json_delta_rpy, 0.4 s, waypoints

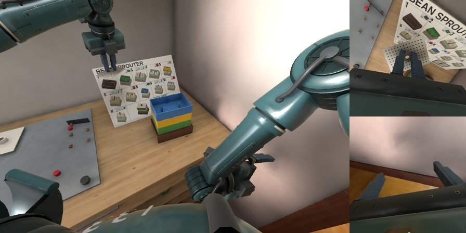R 352 -170 93, 48 -82 -33, 38 -15 91, 110. L 528 385 288, 15 26 -95, 86 -51 0, 15. Base. Camera 110 22 488, 72 19 -67, 26 -97 0

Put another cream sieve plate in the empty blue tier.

{"right": {"position": {"x": -0.1, "y": 0.0, "z": -0.2}}, "left": {"position": {"x": 19.3, "y": -142.4, "z": -33.0}, "rotation": {"roll": 0.3, "pitch": 0.1, "yaw": 20.9}, "grip": 0.09}, "base": {"forward": 0.1, "left": 0.2, "turn_left": 0.0}}
